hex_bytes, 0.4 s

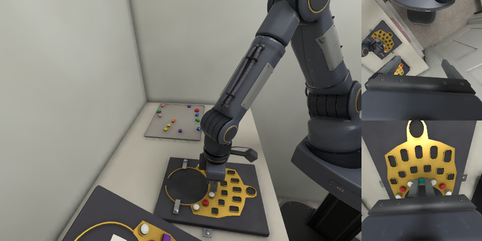R 79 480 344, 0 100 0, -17 0 -99, 16. L 363 51 107, 0 100 0, 64 0 -77, 110. Base. Camera 518, -3 57 82, 100 5 0

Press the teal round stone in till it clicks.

8018037A6800800800FFF7F9800802800800800000800800800
